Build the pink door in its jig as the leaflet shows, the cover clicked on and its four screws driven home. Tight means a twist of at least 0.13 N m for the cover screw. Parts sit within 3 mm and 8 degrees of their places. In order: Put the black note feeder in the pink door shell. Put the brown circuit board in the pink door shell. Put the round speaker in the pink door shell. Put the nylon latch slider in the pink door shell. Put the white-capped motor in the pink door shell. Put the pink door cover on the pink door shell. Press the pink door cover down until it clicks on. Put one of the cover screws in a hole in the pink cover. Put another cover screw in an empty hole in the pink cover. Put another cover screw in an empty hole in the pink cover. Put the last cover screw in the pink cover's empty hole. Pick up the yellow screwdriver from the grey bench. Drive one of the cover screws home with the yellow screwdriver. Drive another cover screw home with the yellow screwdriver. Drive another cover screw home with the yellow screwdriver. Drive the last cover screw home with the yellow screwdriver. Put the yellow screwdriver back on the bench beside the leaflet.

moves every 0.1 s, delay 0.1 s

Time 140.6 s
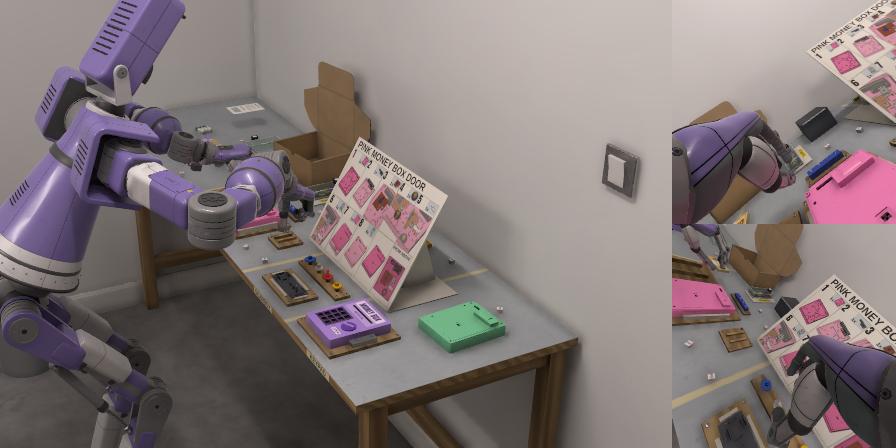C526 R474748759500600500553500585027t516517608i516574608m506544575r490540566e442699666 L443755849559579517424561478012t515466625i521440625m501439627r487440622e337711880

R500515556500495500500t501509498i501488500e532516546 L492505523507504476500
R499516555501495500500t501510499i501488500e527516548 L494504518505504482500
R499515555501495499500i501495500 L497503512503503488500
R499515555500495499500i501495499 L499501506502501493500
R500515554500496500500t500506500i500498500
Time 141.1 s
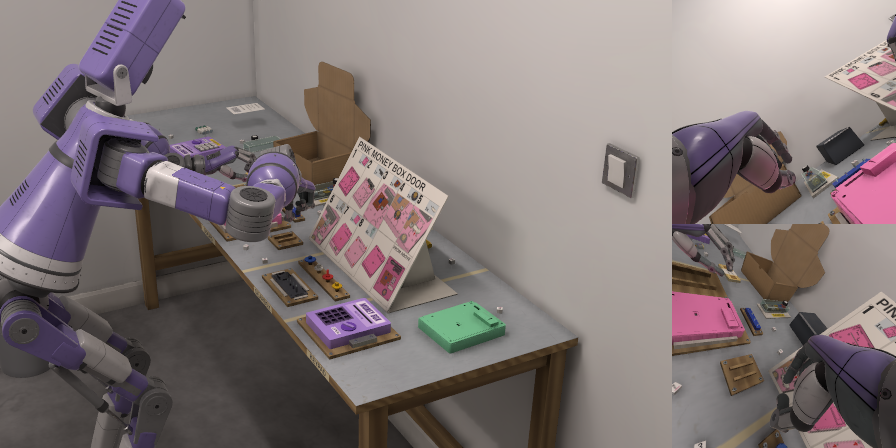C526 R474756789500600500545501589007t517530606i518561608m506543574r490540566e457708692 L441756857580558519444582487012t515466625i521440625m501439627r487440622e330714879

R500515554501496500500t500497500i500497499
R499515555501495499500t501499499i501495498m500500498r500500498 L500500500
R499515554500495499500t500502500i500499500m501500500r500500501e504507553
R499516554500495499500t500503501m500500501r500500501
R500514552501495499500t500504501m500500501
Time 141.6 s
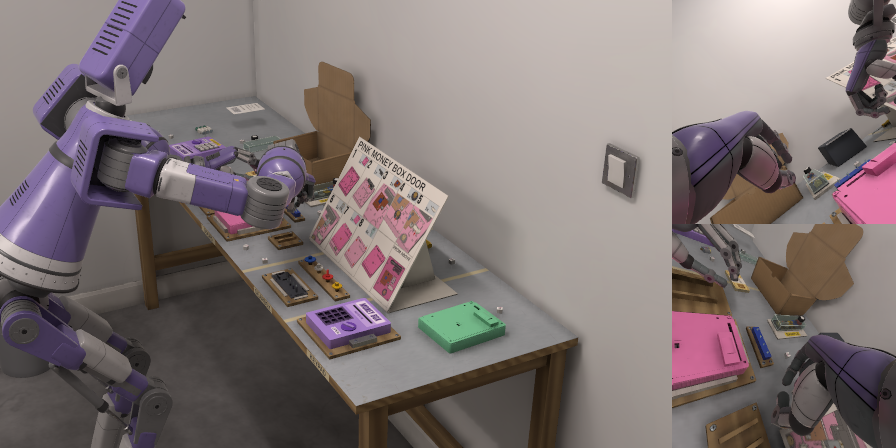C526 R473764818500600499537501593003t517533606i518558608m507543574r490540566e460713721 L441756858580557519444582487012t515466625i521440625m501439627r487440622e331714879

R500513548501496500500t500500499i500499499
R500510537501497500500t501503498i501496498m500500498r500501498
R500507525501498499500t500501500i500501500m500501500r500501500
R501503512m500500501r500500501
R501501503m500500501r500499501
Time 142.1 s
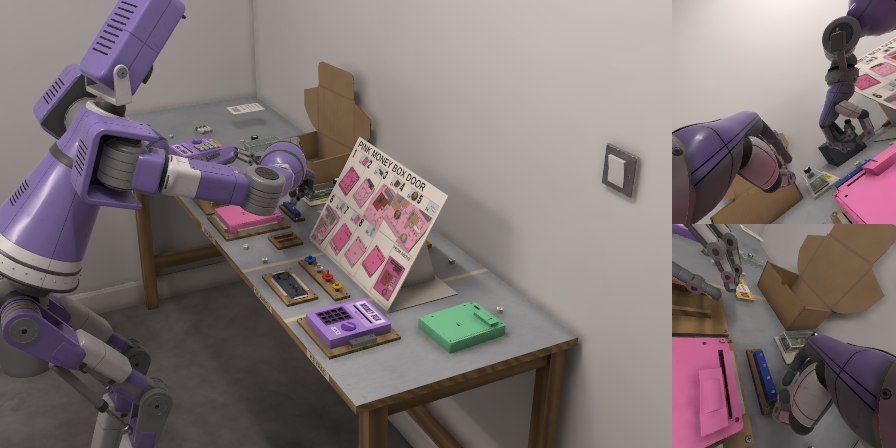C526 R473769836500600500532500595001t518535606i519558607m506544574r490541566e456715738 L441756858580557519444582487012t515466625i521440625m501439627r487440622e331714879

hold
hold
hold
R500506501
R499513502
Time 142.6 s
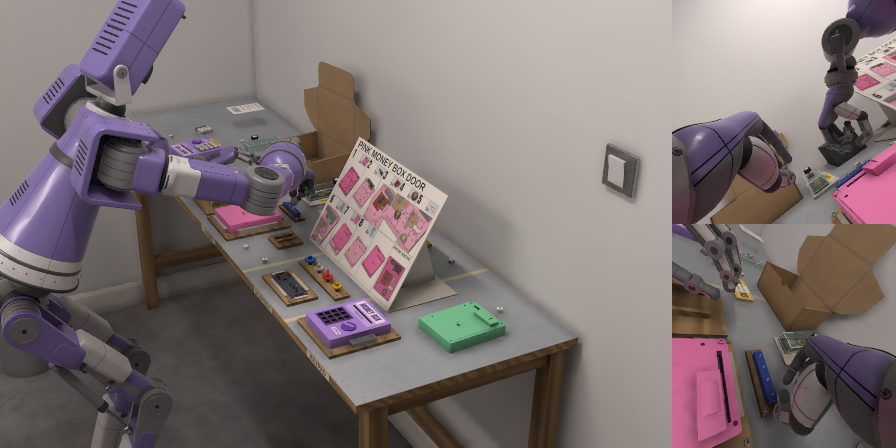C526 R473769836500600500532500595001t518535607i518559607m506543574r490540566e456716738 L441755858580557519444582487012t515466625i521440625m501439627r487440622e331714879

R498515503
R499512503
R499507502
hold
hold
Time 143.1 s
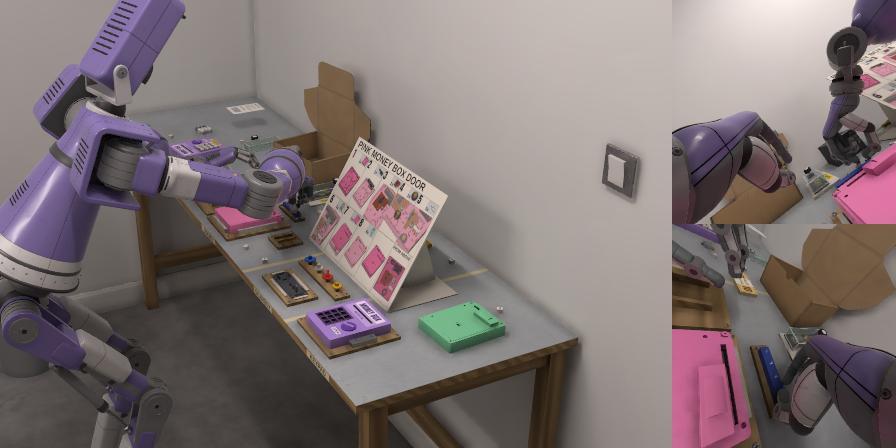C526 R472775837500600500532500595001t518535607i518559607m506543574r490540566e455719740 L441755858580557519444582487012t515466625i521440625m501439627r487440622e331714879

R500501500
R500502500
R500503500
R500504499
R500504499
R500504500
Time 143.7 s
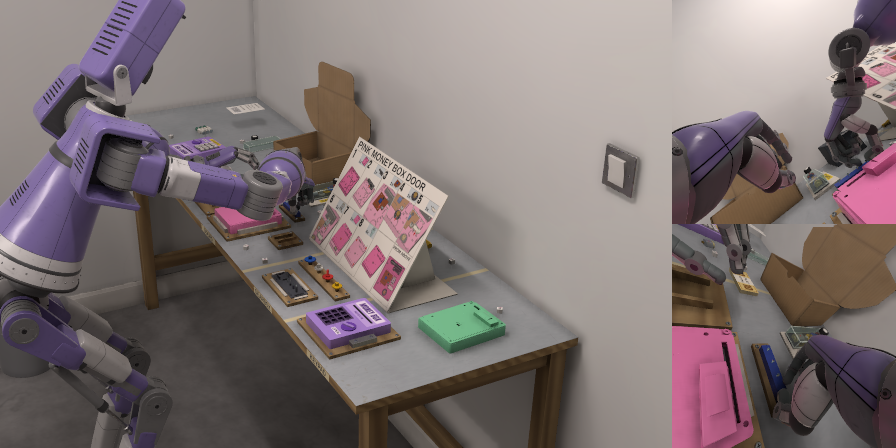C526 R472776837500600500532500595001t518535606i518559607m506543574r490540566e454719740 L441755858580557519444582487012t515466625i521440625m501439627r487440622e330714879

R500500500
hold
Ri500500501
hold
hold
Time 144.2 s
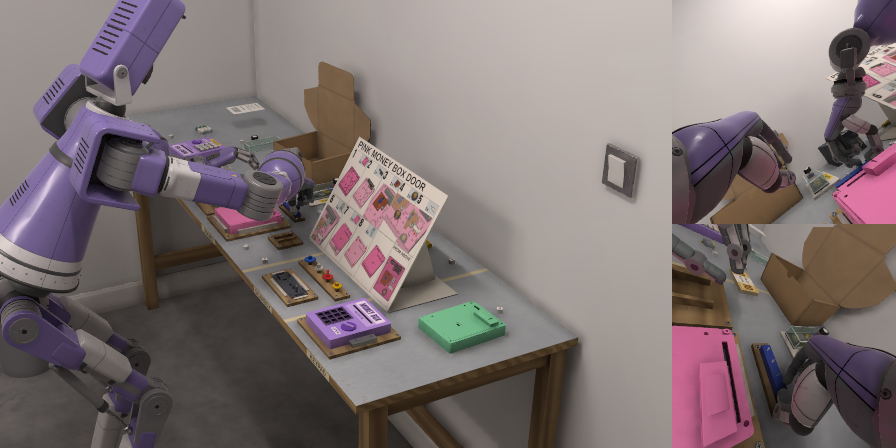C526 R472776837500600500532500595002t517535607i519559608m506543574r490540566e454719740 L441755858580557519444582487012t515466625i521440625m501439627r487440622e331714879

hold
R501500500
hold
hold
Ri499500500
hold
hold
R500499500
hold
R500499500
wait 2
Rt500505500i501495500
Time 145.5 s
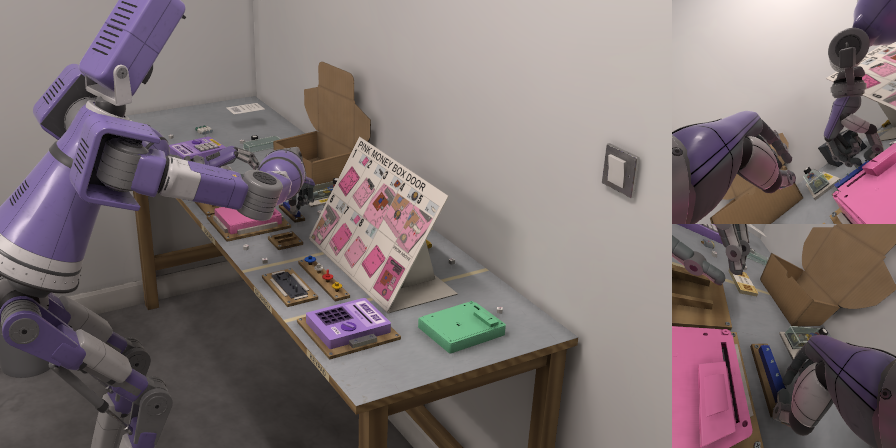C526 R473775837500600500532500595001t517535607i518559608m506543574r490540566e454719740 L441755858580557519444582487012t515466625i521440625m501439627r487440622e331714879

hold
Ri501495500
Rt500499500i500496500
Rt500499499i500498499m500500499r500500499
Rm500500497r500501498
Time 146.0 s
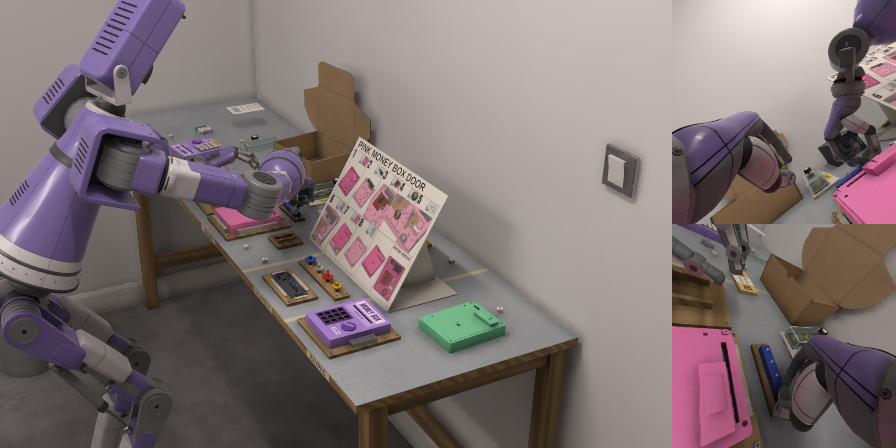C526 R473775837500600500532500595000t517538607i519553608m506543574r490540566e454719740 L441755858580557519444582487012t515466625i521440625m501439627r487440622e330714879

Rt500502499i500498499r500500497
Rm500500497r500500497
Rr500501498
hold
Rm500500499r500501499
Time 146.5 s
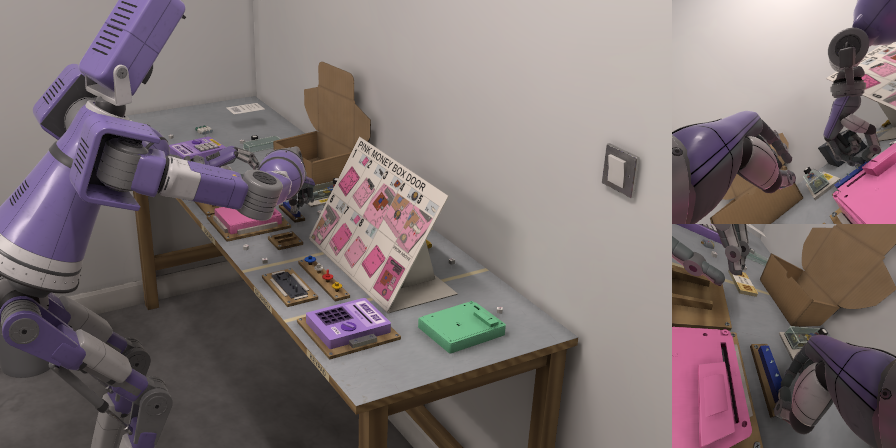C526 R473775837500600500532500595000t517538606i519552608m507543570r490541562e454719740 L441755858580557519444582487012t515466625i521440625m501439627r487440622e331714879

hold
hold
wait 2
R500497500
R500492500
R500488500
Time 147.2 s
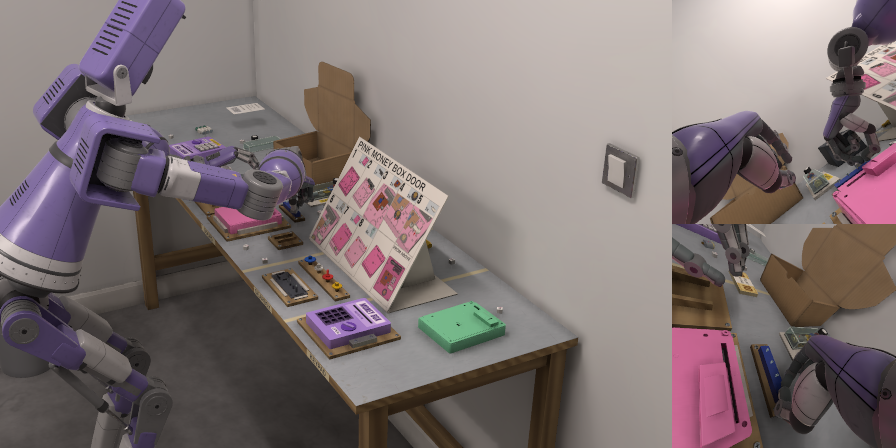C526 R473774837500600500532500595000t517538606i519552608m507544569r490541562e455719740 L441756858580557519444582487012t515466625i521440625m501439627r487440622e331714879

R498485499
R495481495500498500500
R492477491500495500500
R484484482500490501500
R477494475500486501500
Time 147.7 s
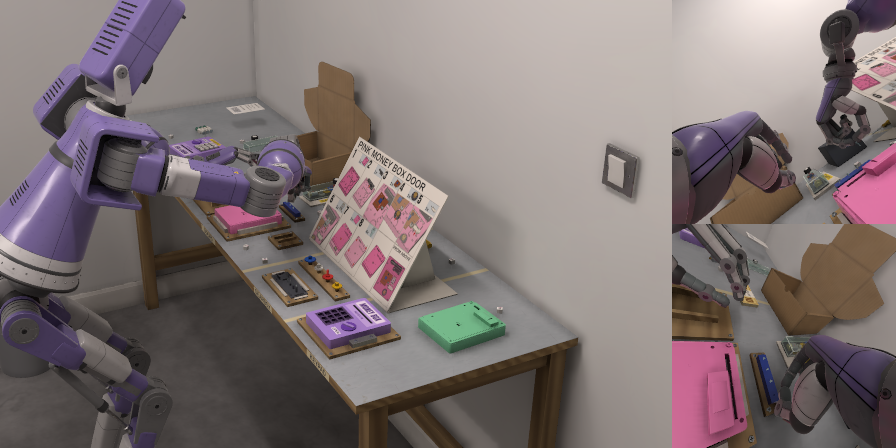C526 R470765834500600501527499596000t517538606i519552608m507543569r490541562e457715737 L441755858580557519444582487012t515466625i521440625m501439627r487440622e331714879

R479505477499487500500
R486510485499491500500e501502485
R493509493
hold
hold
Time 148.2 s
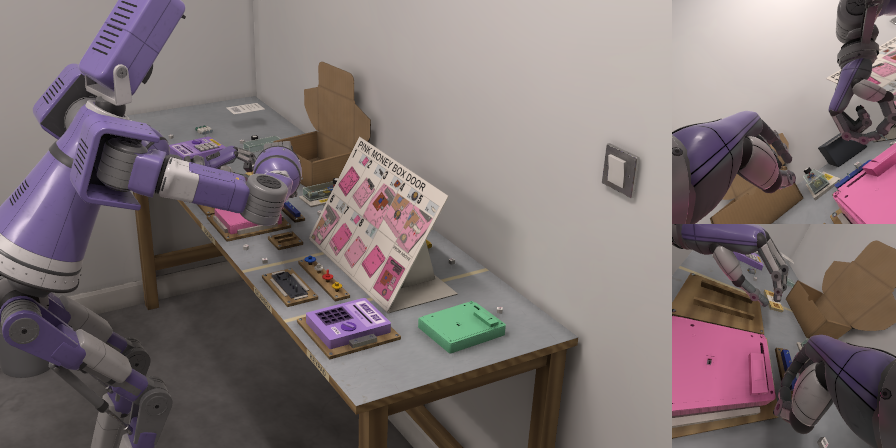C526 R462767825500600500512500599000t517538606i519552608m507543569r490541562e458716727 L441755858580557519444582487012t515466625i521440625m501439627r487440622e331714878

hold
R498501500505499500500
R497503500510499499500
R497505499512500499500
R497504499512500499500
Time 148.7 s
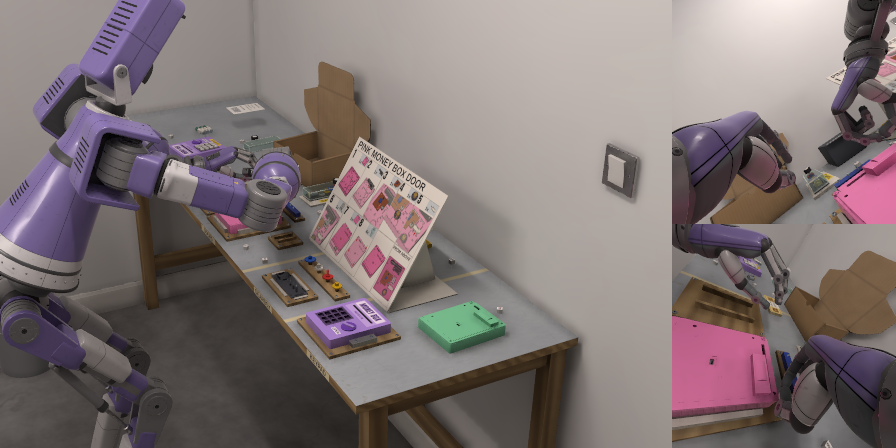C526 R462768826501600509511491599000t517538606i519552608m507543569r490541562e458718724 L441756858580557519444582487012t515466625i521440625m501439627r487440622e331714878

R498505499510500499500
R498505500508500499500
R498504500
hold
hold
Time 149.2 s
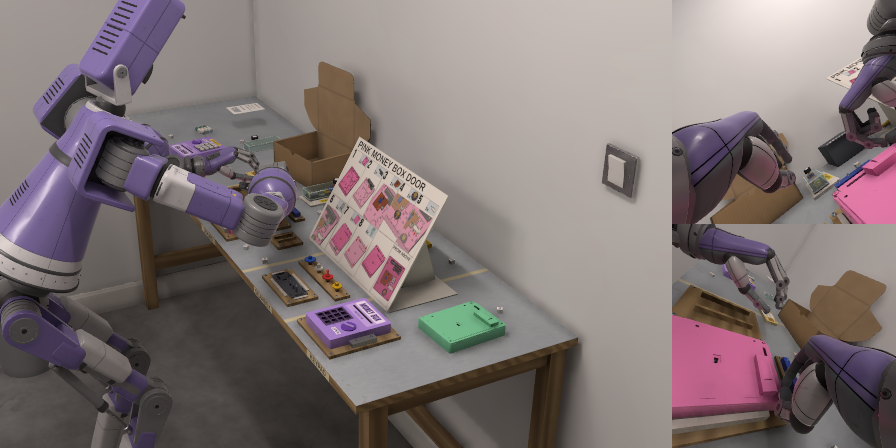C526 R460770826502597522511477597000t517538606i519552608m507543569r490541562e455724717 L441755858580557519444582487012t515466625i521440625m501439627r487440622e331714878

R501501500
R501502500
R500502500i501498499
R500502500
R500502500
R500503500
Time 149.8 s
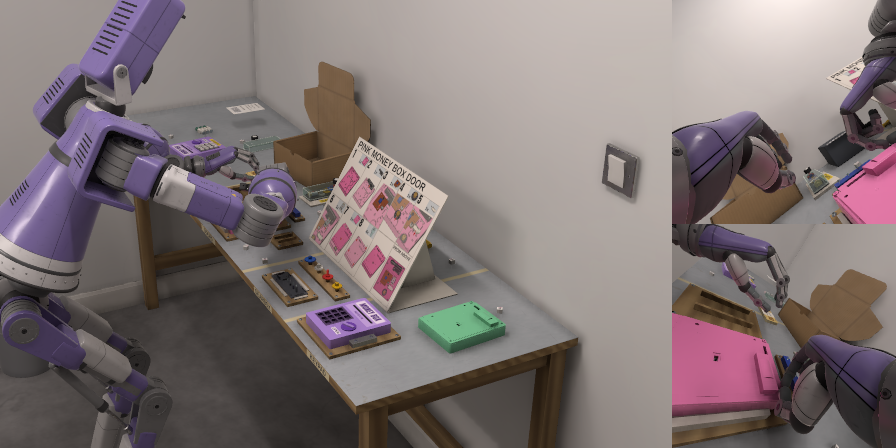C526 R461771826502597522511478597000t517538606i520552608m507543569r490541562e455725718 L441755858580557519444582487012t515466625i521440625m501439627r487440622e331714878

R500503500
R500503500
hold
hold
hold
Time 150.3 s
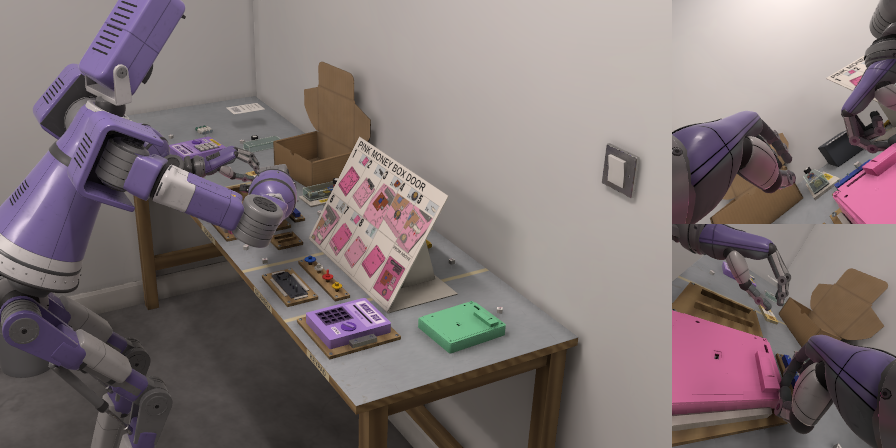C526 R461772826502597522511478597000t517538606i520552608m507543569r490541562e455725718 L441755858580557519444582487012t515466625i521440625m501439627r487440622e331714878

hold
hold
R500500500
R500499500
R500499499
hold
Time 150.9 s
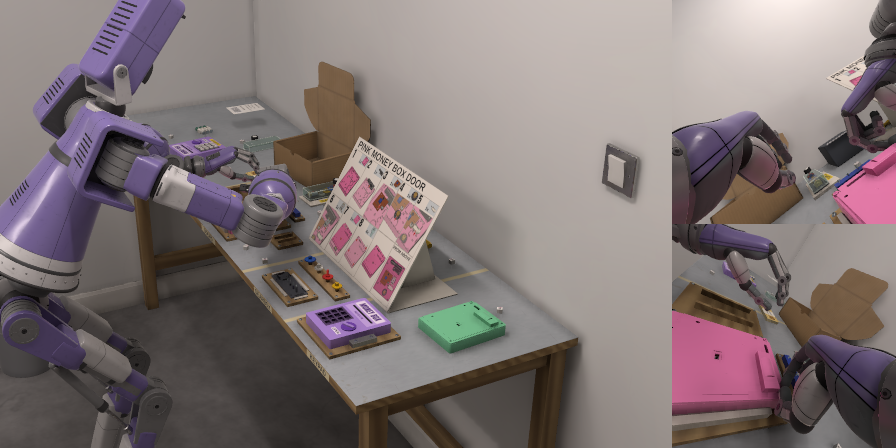C526 R461772826502597522511478597000t517538606i520552608m507543569r490541562e455725718 L441756858580557519444582487012t515466625i521440625m501439627r487440622e331714878

hold
hold
hold
R500501500
hold
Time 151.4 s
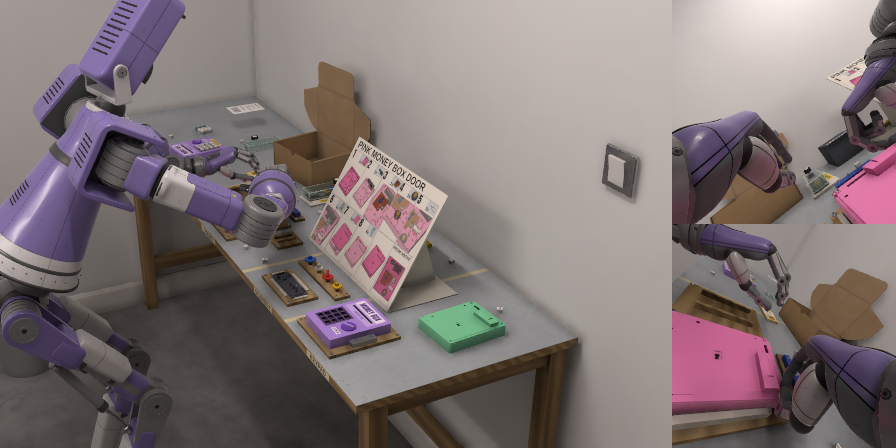C526 R461772826502597522511478597000t517538606i520552608m507543569r490541562e455725717 L441755858580557519444582487012t515466625i521440625m501439627r487440622e331714878

hold
R500501500
hold
hold
hold
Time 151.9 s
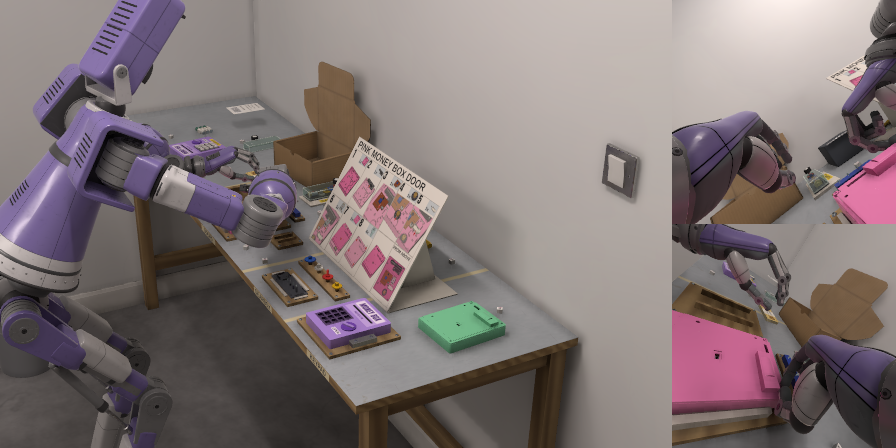C526 R461772826502597522511478597000t517538606i520552608m507543569r490541562e455725717 L441755858580557519444582487012t515466625i521440625m501439627r487440622e331714878

R500500499
hold
hold
hold
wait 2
R500499500
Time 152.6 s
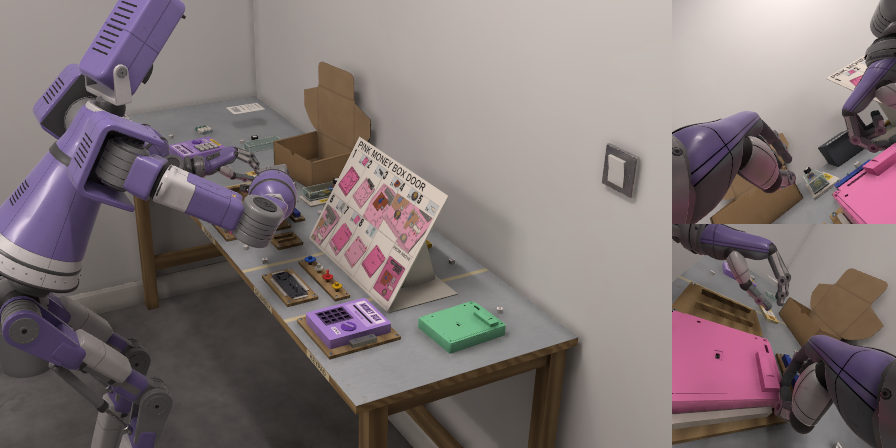C526 R461772826502597522511478597000t517538606i520552608m507543569r490541562e455725717 L441756858580557519444582487012t515466625i521440625m501439627r487440622e331714878

hold
hold
hold
hold
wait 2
R500500501
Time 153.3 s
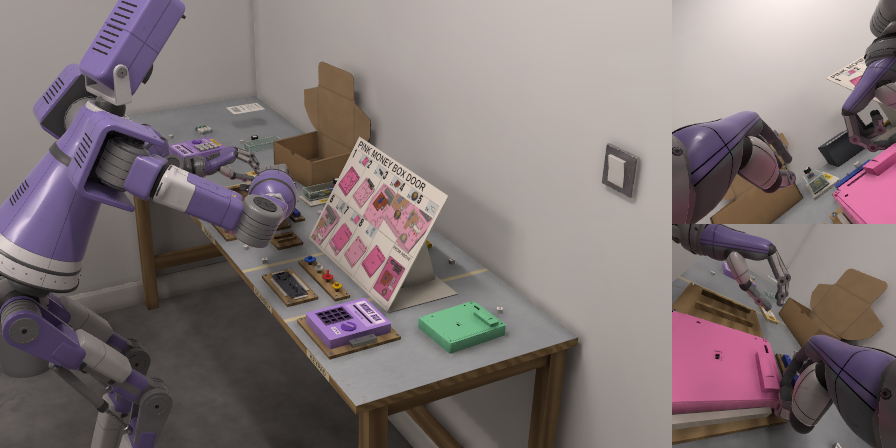C526 R461771826502597522511478597000t517538606i520552608m507543569r490541562e455725717 L441755858580557519444582487012t515466625i521440625m501439627r487440622e331714878

hold
R500500501
hold
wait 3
L512495498499500504500
L523491497498500507500
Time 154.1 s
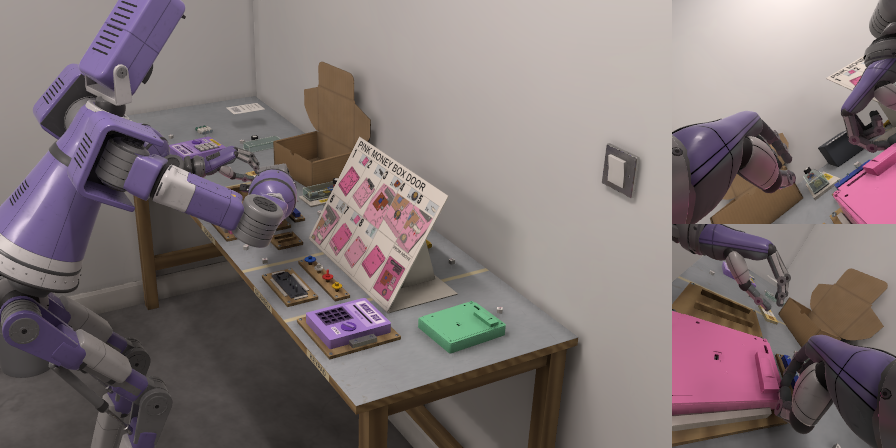C526 R461772826502597522511478597000t517538606i520552608m507543569r490541562e455725718 L441755858580557519444582487012t515466625i521440625m501439627r487440622e331714878

R500500500 L527489495498500508500
L523490496499500507500
L514493497499500504500
hold
hold
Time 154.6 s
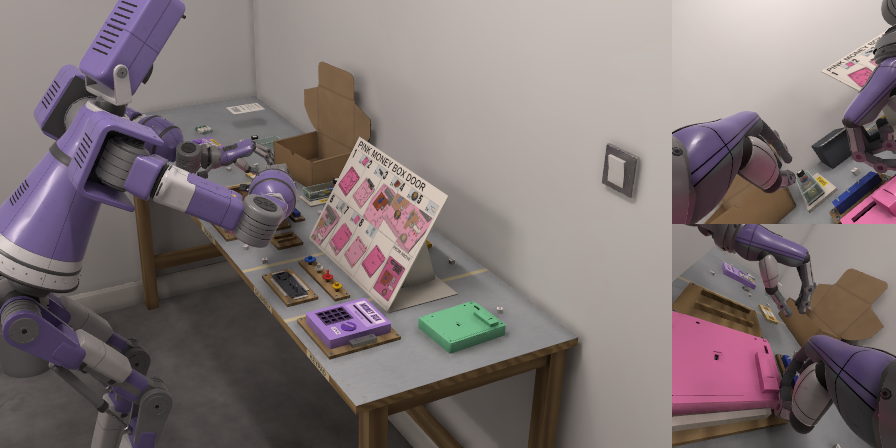C526 R461771826502597522511478597000t517538606i520552608m507543569r490541562e455725718 L451751856572567517435574485012t515466625i521440625m501439627r487440622e338714879

hold
R500497501
R500495501
R500493501
R500493500
